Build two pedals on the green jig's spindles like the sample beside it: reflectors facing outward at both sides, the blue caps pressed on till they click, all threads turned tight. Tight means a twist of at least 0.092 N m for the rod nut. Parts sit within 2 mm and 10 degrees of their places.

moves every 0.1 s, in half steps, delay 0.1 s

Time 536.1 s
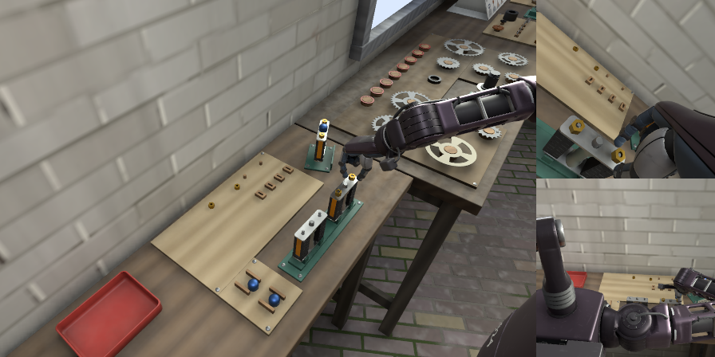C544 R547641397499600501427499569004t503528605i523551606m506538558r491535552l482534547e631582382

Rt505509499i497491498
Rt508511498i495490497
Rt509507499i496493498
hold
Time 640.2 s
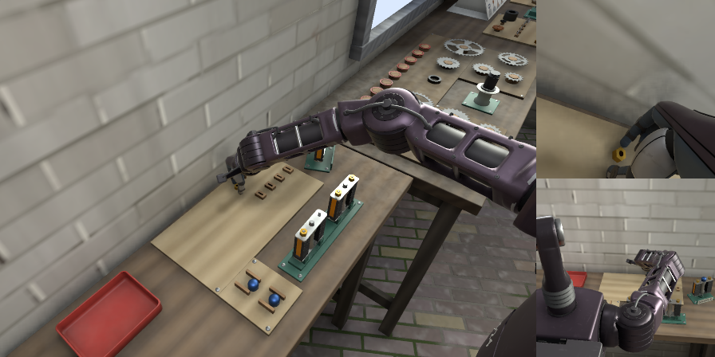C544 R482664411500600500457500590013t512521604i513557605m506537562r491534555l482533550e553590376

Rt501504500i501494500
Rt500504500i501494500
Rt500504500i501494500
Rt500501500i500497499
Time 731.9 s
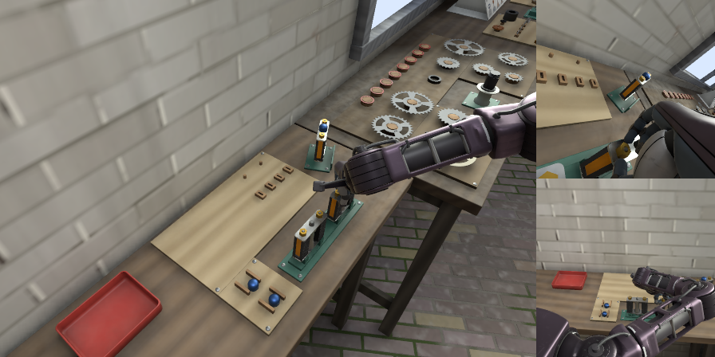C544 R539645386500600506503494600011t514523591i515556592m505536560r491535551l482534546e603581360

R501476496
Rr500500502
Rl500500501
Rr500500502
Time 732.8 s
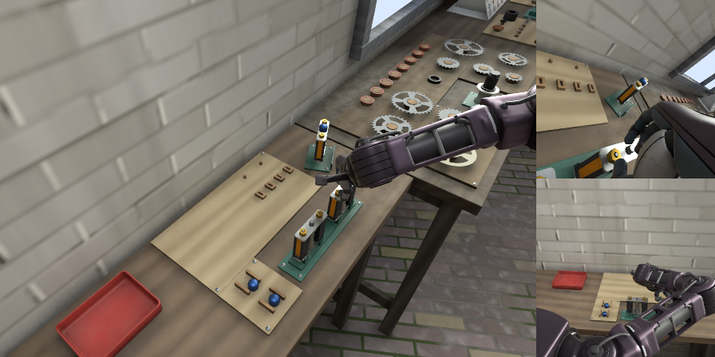C544 R539640386500600506498494600010t514523591i515555592m505536562r491534555l482532550e604575359

R517488518500432500500
R518496522500424500500
R516498523500422500500
R516500523500422500500
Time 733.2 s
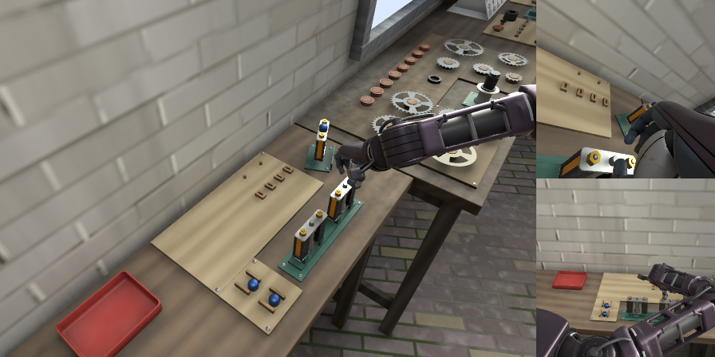C544 R543637390497600505451494587010t514523591i515555592m505536562r491534555l482532550e621573358

R516498521500424500500
R516496521500430500500
R514498521500434500500
R511512518502446501500
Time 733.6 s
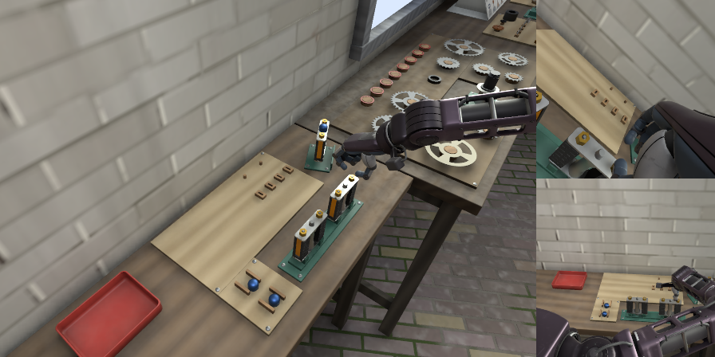C544 R545637394496600503418495557010t514523591i515555592m505536562r491534555l482532550e626574357

R507530511500458502500
R505530503500476502500
hold
hold
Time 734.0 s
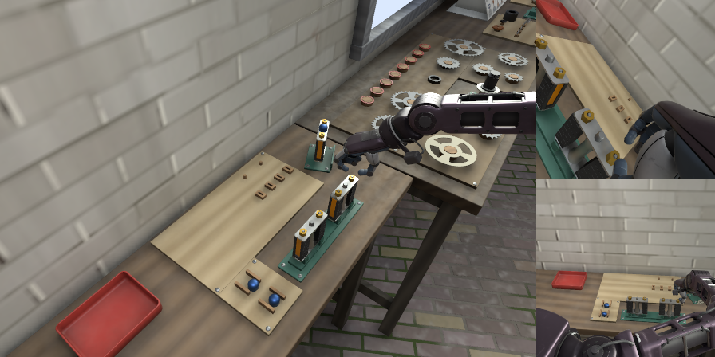C544 R547641397494600502405494531010t514523591i515555592m505536562r491534555l482532550e626579358

hold
hold
R499512496500498498500
R499522496500496498500i500499500
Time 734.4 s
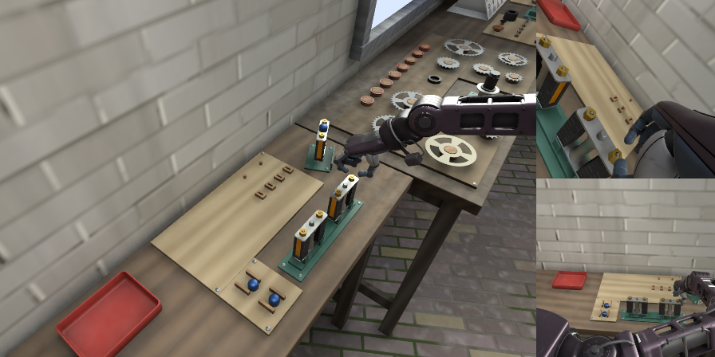C544 R547641397494600502405493531010t514523591i515555592m505536562r491534555l482532550e627579358

R497520497t501504498i501496498m500500499
Rt501501500i500499500m500501500
R500502498t501505498i501496498m500500499r500500499
R501502498t500500501i499501501m500500501r500500501
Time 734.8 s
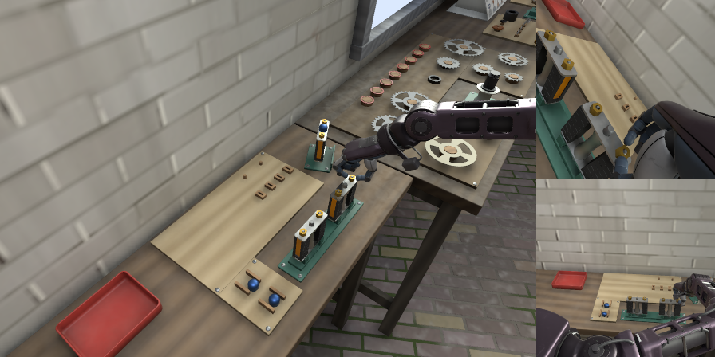C544 R547645397494600501404494529007t514525590i515553591m505536562r491534555l482532550e625581358

hold
R499500496r500500501
Ri500501500
hold
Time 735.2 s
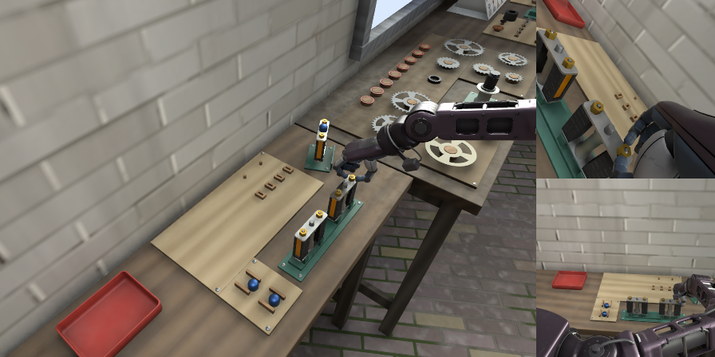C544 R547645397494600501404494529007t515525591i515554592m505536563r492534556l482532550e626582358

hold
Rt500505500i501495500
hold
Ri500495500
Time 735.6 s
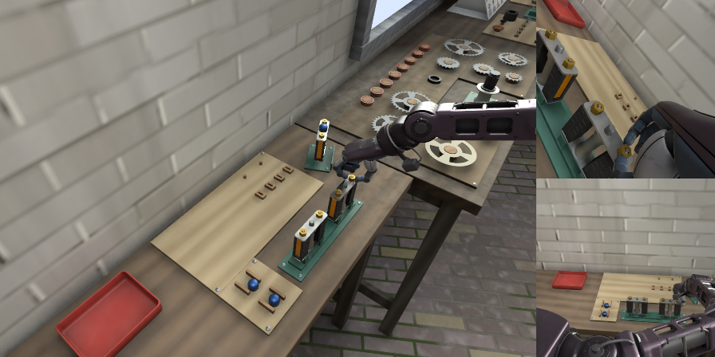C544 R547645397494600502404494529005t515527591i515552592m505536563r492534556l482532550e625582358

Rt500499499i500499499
Rt501506496i501493496m500500498r500500498l500501499
Rt502513492i503487491m500500497l501501498
Rt502517490i503484489r500500497
Rm500500497l501500498
Rt502518490i503483489m500500497r500500498l500500498
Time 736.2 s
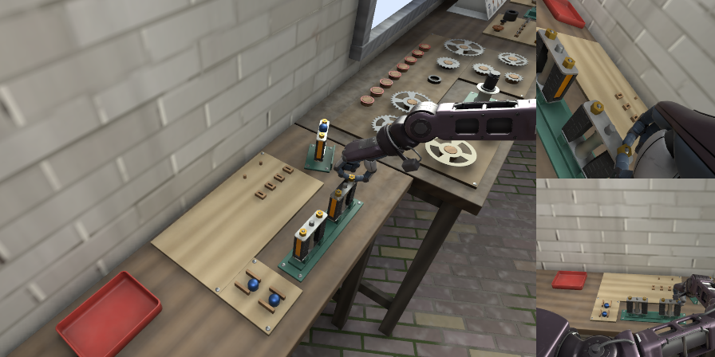C544 R547645397494600502404494529002t515528590i516550591m505536560r492534553l482533548e625582358

Ri503483489r500500498l500500498
R499498496500508500500m500500497r500500498l500500498
R500498498500522500500
R501498498500534500500m500500497r500500498l500501498
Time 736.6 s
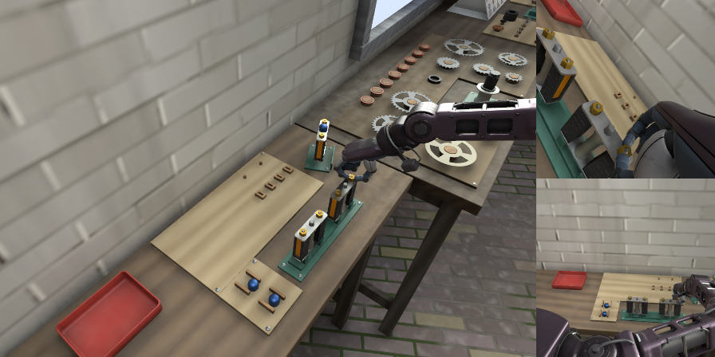C544 R547645397495600502406494532002t514528590i515550592m506536556r492534551l482533545e625581358

R501498498500540500500
R501500498500542500500e502492500
R501500498500542500500m500501499r500501498l500501499
R501500498500544500500
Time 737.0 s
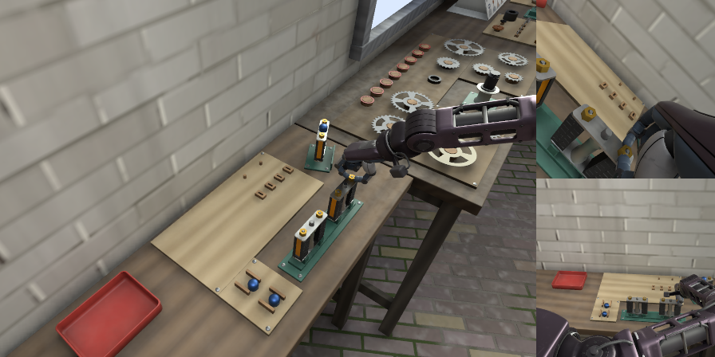C544 R547645397495600503417494556002t513528591i515550592m506536554r492534549l482534544e625577358

R501498498500544500500
R501498498500542500500
R501498498500542500500
R501498498500542500500t505518489r500501499
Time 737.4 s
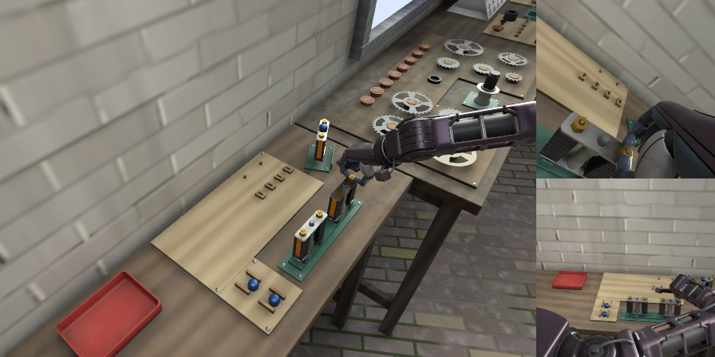C544 R547645397497600504437495577002t513528591i515550592m506537553r492535548l482535543e625579358

R501498498500542500500
R501498498502536500500
R501498498502526500500
R501498498500518500500
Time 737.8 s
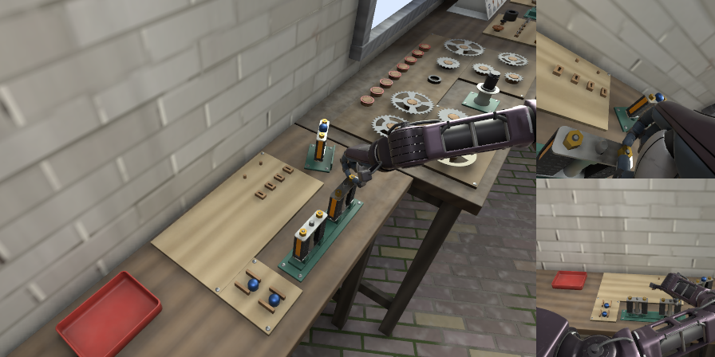C544 R547645397498600506459494591003t512528591i515550592m506537553r492536547l482535543e621580359

R501498498500516500500
R503498497500514500500
R501498498500498500500
hold
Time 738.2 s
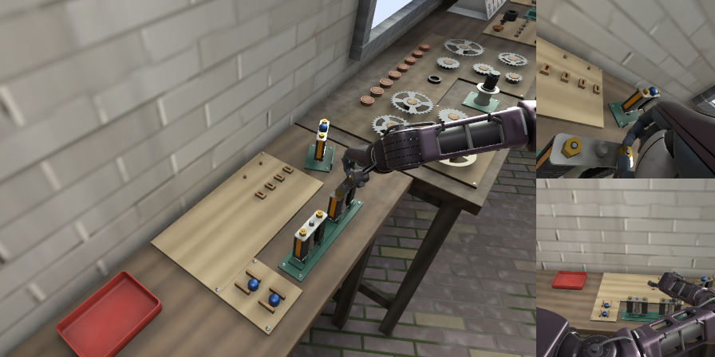C544 R547645397498600506468494595003t512528591i515550592m506537553r492536547l482535543e619580359

hold
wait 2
R501498498500502500500
R501498498500510500500
R503498497500522500500
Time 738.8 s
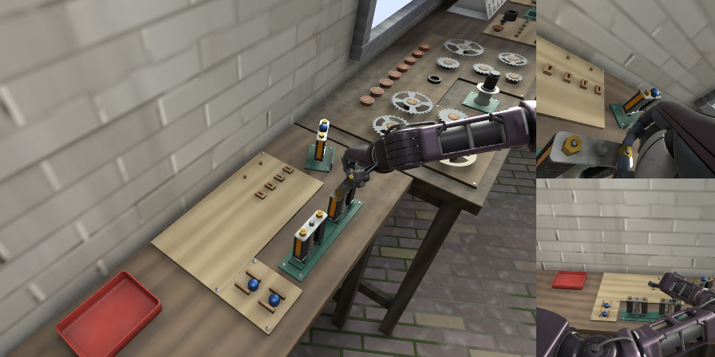C544 R547645397498600506466494594003t513528591i515550592m506537553r492536547l482535543e620580359

R503498497498530500500
R503498497498532500500
R503498497500534500500
R503498497500534500500t507518489
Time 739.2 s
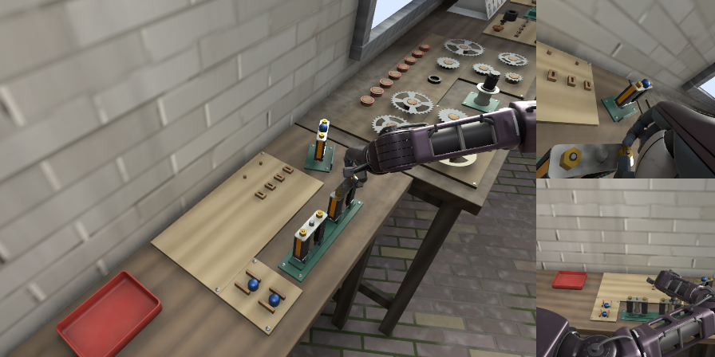C544 R547645397499600506487494599003t512528591i515550592m506537553r492536547l482535543e615581360

R503498495500524500500
hold
hold
R501498498500500500500
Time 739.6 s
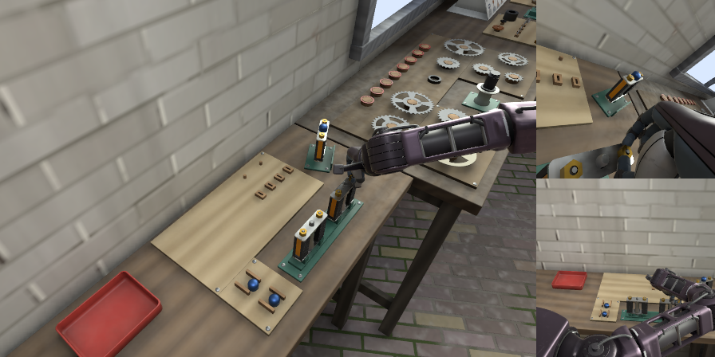C544 R547645397500600506497494600003t512528591i515550592m506537553r492536547l482535543e613581360

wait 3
Rt508518489i503484489
Rt504509496i501492496
Rt500499500i499500500
Rt500497500i500502500
Rt500495500i500505500
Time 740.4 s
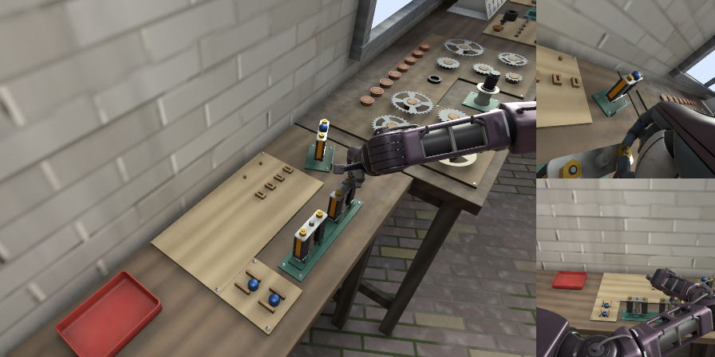C544 R548645397500600506497494600004t512527591i515550592m506537553r492536547l482535543e613582360

R499498496t501495500i500506500m500499503r500500501l500500501
Rt501497500m500500505r500499503l501498503
Rt502499500m500500505r500497504l500498504
Ri499500500m500500505r500499505l500499502
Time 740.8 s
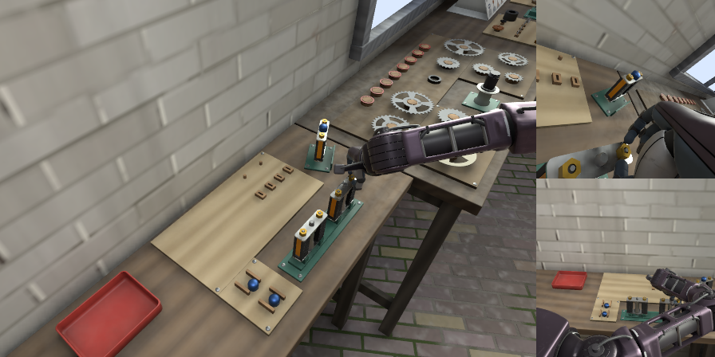C544 R548645397500600506497494600011t513523591i515556592m506537557r492535549l482534545e613581360

R501490496i499499499m500500504l500500501
R505478497m500500503r500501503l500500501e504478499
R505478497r500500502e506470499
R503486497l500500501e502484500
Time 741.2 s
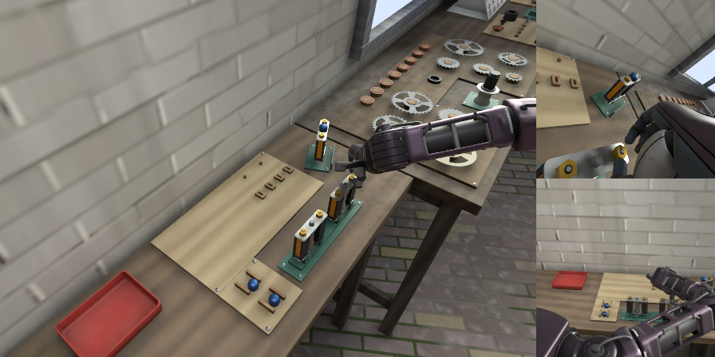C544 R548643397500600506497494600011t514523591i514555591m506537561r492534554l482533547e613580360

Rr500500501l500500501e500496500
Rm500500501r500500501l501500501
Rl501500502
R499496496t500493500i499507500
R499482496t499485503i498519505
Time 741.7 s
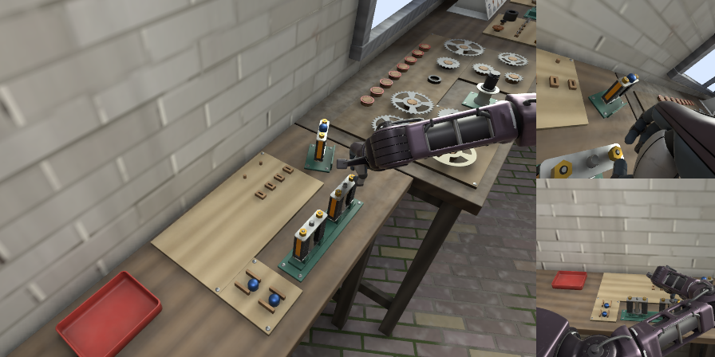C544 R548642397500600506497494600011t514523591i514556591m506537562r492534555l482533549e613578360

R500472498t499482510i498524513
R501478498t499479512i499524511
Rt501480508
Ri501507500
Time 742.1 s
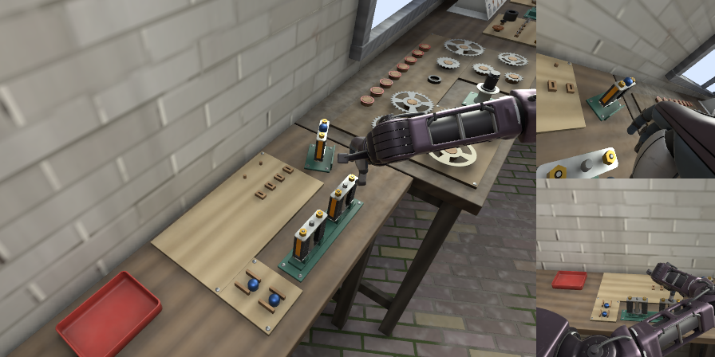C544 R548638397500600506497494600043t513504600i512582604m506537563r492534555l482533550e614576359

Rt500494500
Rt499497500
Ri500501500
hold
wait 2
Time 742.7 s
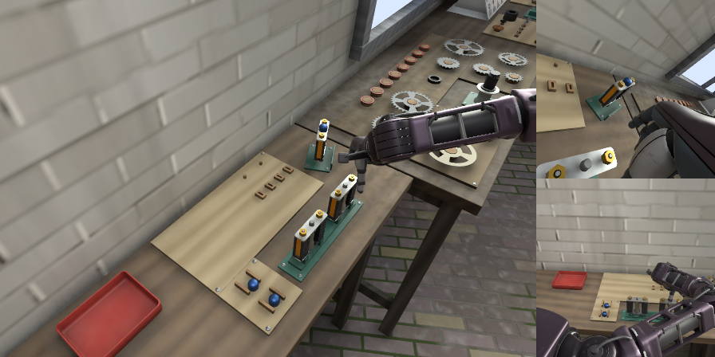C544 R549638397500600506497494600061t513489603i513589604m506537563r492534555l482533550e614576359

Ri501500500m500500502
Ri503500500m499503517
Ri505500501m498516534
Ri506500500m499542537
Rm500549525
Ri502500500m502534508
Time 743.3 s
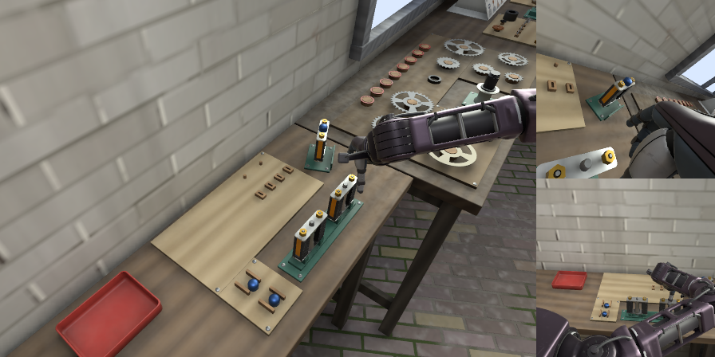C544 R549638397500600506497494600069t513489603i518589604m503552597r492534555l482533550e614576359

Rm502517500
hold
R497496495t500504501i500495501m500494500
R487480483500494500500t500512501i500484501m500487500e491476498
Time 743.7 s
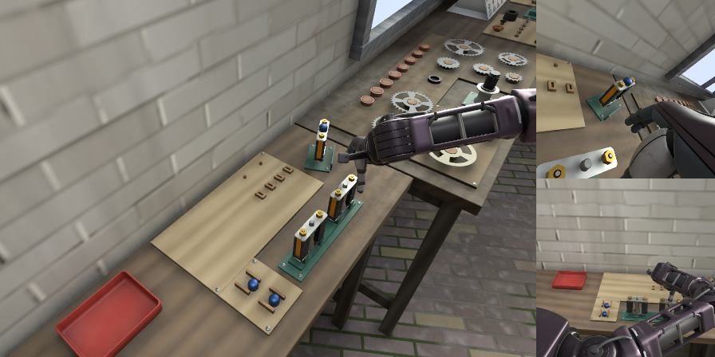C544 R549638397500600506497494600081t513489603i520589604m506588605r492534555l482533550e614576359

R475466465500486500500t500514501i500485501m500487500e491462496
R454470433498472499500t500513500i500487500m500488500
R435490407498462499500t500512500i500488500m500488500
R425504391498454499500t500513500i500489500m500488500
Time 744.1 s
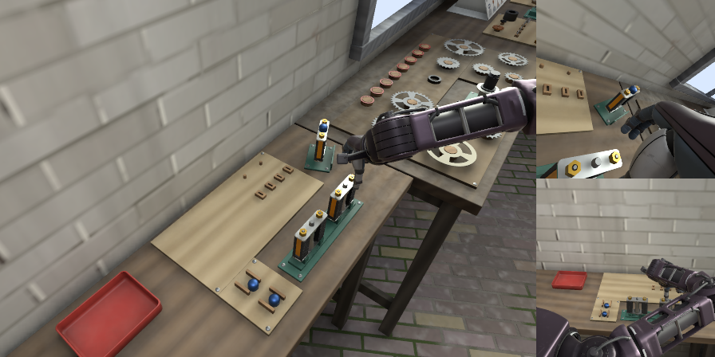C544 R542634388499600505484495599054t513505604i520571605m505572605r492534555l482533550e610571359

R420508388498452499500t500509500i500496500m500497500e452494498
R420506388496452499500t500502500i500497500m500497500e441494495
R419506387496452499500t500501500e436492492
R419506387496452499500t501513498i500492499m500492499r500500499l500500499
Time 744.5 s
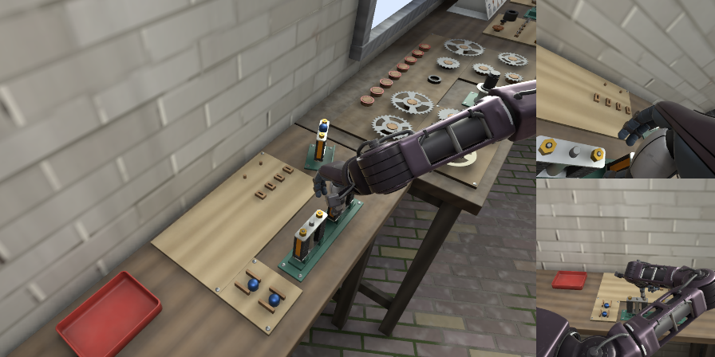C544 R528635369499600504457496590038t513514605i520564605m505565605r492534555l482533550e602570359

R423508392498454499500t500503500i500499500m500498500r500499500l500500501
R429522399498456499500t500510498i500495499m500495499r500500499l500500499
R434538405498460499500t499495501i500503501m500502501r500500501l500500501
R448562425498468499500
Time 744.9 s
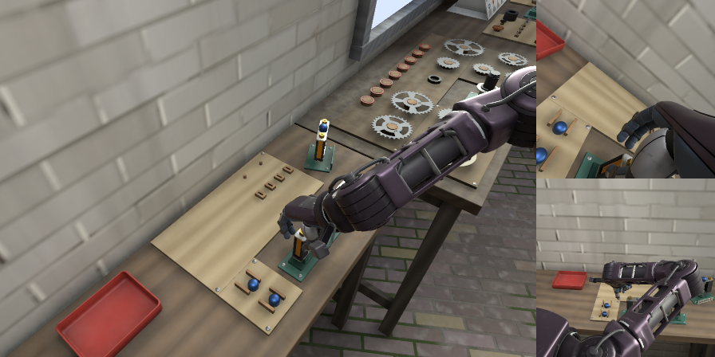C544 R512637348500600501431499572027t513521604i520560605m505560605r492534555l482533550e588571356

R461578444498476500500
R477584469500486500500i500501500
R490578484500494500500
R498550492
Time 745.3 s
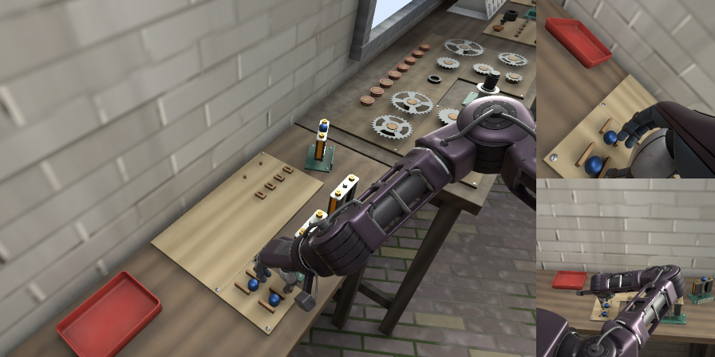C544 R504652336501600500419500559033t512517605i520562606m505562606r492534556l482533550e578582353

R501522496
hold
hold
hold
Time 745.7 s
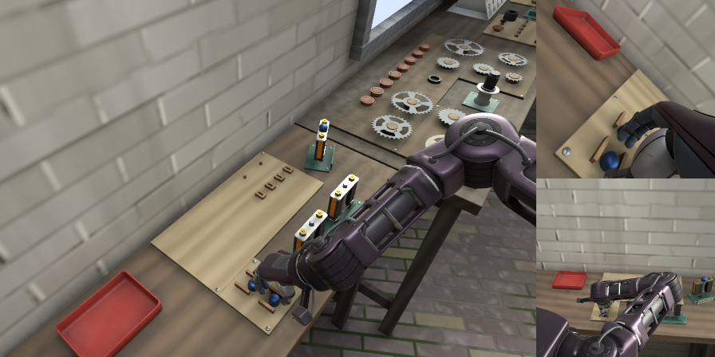C544 R503658336501600500419500558033t512516605i520562606m505562606r492534556l482533550e577587353

R500504498
R500510500
R501516498
R501518498500498502500
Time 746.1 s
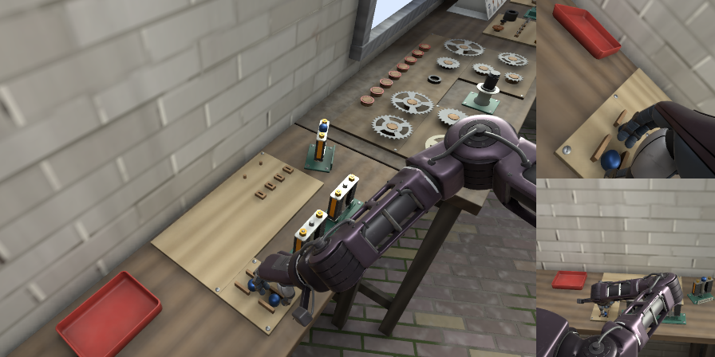C544 R504660336501600500419500558033t512516605i520562606m505562606r492534556l482533550e577588353

R500518498e495506497
R500518498500500500500e495506497
hold
R499504496
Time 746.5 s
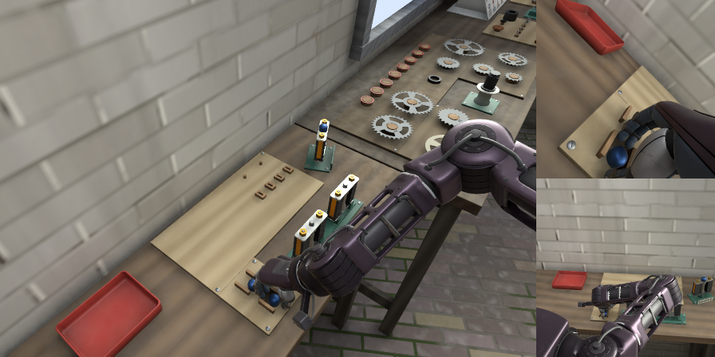C544 R504664336500600500418500558033t512516605i520562606m505562606r492534556l482533550e576590352

hold
Rt500507500i500494500m500494500
hold
Rt500507500i500494500m500494500
Rt500506500i500494500m500494500
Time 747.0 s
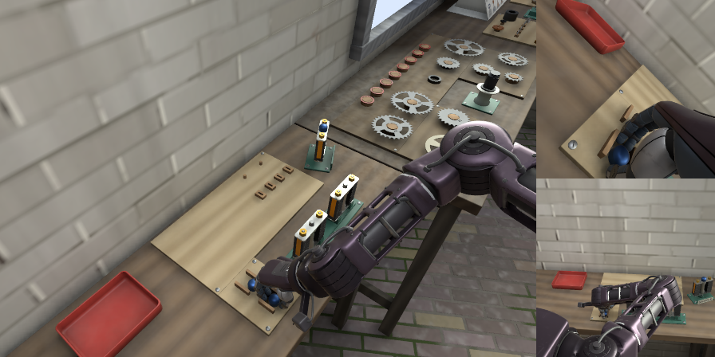C544 R503664336500600500418500558022t512522605i520557606m505557606r492534556l482533550e576590352

Rt500505500i500494500m500494500
Rt500501500i500494500m500499500
Rt500503499i500498499m500498499
Rt501509498i500497499m500496498r500500499l500500499
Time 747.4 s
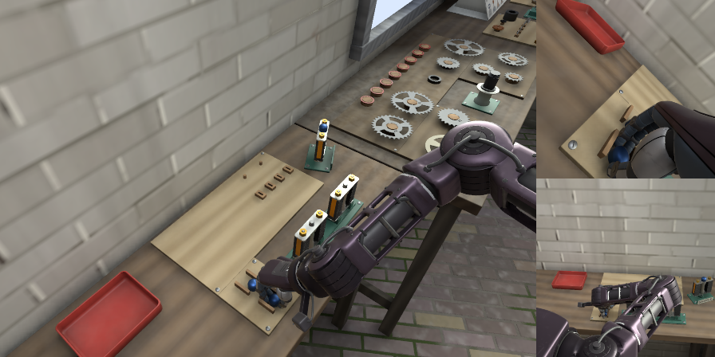C544 R503664336500600500418500558017t512523605i520551606m506554606r492534556l482533550e576590352

Rt501514496i499496498m499494497r500500497l500500498
Rt501516495i499494498m499493497
Rt501514496l501500498
Rr500500498l501500498
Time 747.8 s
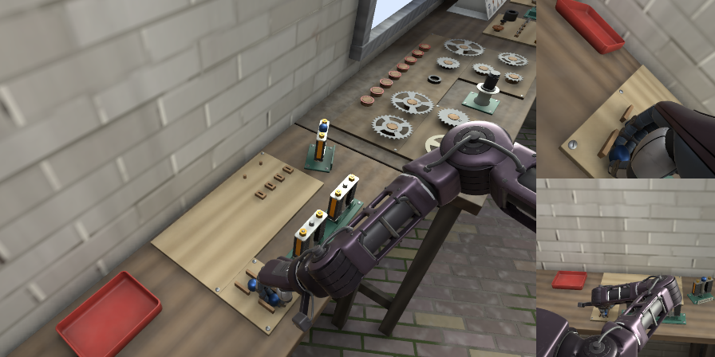C544 R503664336500600500418500558014t513526605i520552605m505553605r492534553l482533548e576590352

Rr500500498
Rr500500498l500500498
hold
R501494498r500500498l500500498
R502468500
R503436503
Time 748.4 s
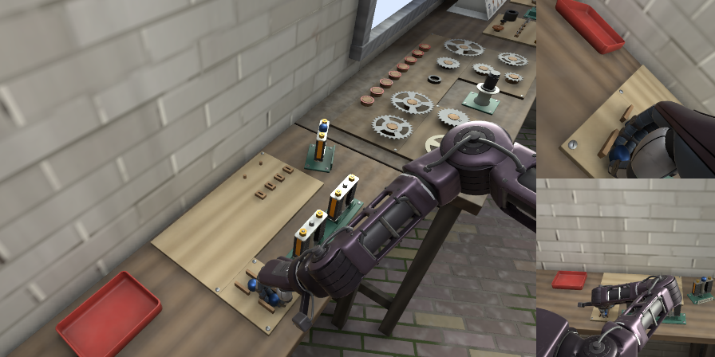C544 R504663336500600500418500558014t513526605i520552605m505553605r492534550l482533546e576590352

R509412512r499501498l500501498
R519404524e537430515
R534412545500502500500e554430517
R546420565
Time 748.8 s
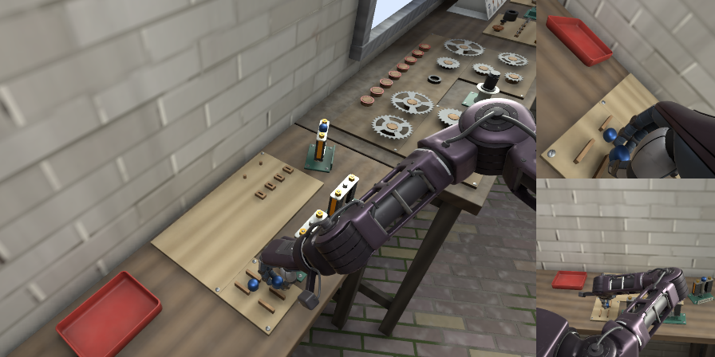C544 R506646340500600500419500558014t513526605i520552605m505553605r491534548l482534543e584576356

R561442584500502500500i499493498r500501499l500501500
R569456598500502500500
R574472603500504498500
R574474605e594486505
